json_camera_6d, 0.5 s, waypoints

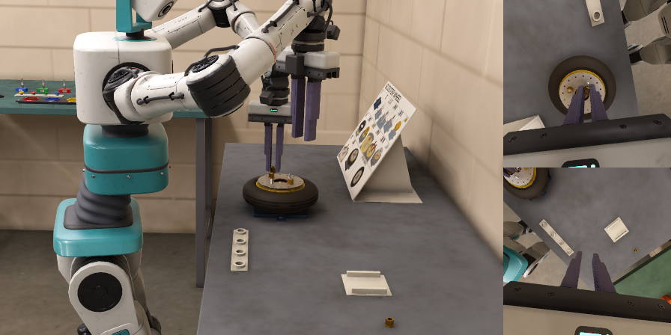R 105 -70 1343, -2 95 30, 67 24 -71, 24. L 56 -4 1718, -2 95 30, -99 -7 15, 12. Base. Camera 1486, 2 -95 -30
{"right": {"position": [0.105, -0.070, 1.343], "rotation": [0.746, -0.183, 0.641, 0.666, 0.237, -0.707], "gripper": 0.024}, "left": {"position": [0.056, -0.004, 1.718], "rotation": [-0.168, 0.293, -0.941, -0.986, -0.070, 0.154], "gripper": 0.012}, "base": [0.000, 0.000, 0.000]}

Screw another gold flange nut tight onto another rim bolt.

{"right": {"position": [0.105, -0.070, 1.344], "rotation": [0.746, -0.183, 0.641, 0.666, 0.237, -0.707], "gripper": 0.024}, "left": {"position": [0.053, 0.006, 1.719], "rotation": [-0.134, 0.294, -0.946, -0.991, -0.059, 0.122], "gripper": 0.000}, "base": [0.000, 0.000, 0.000]}
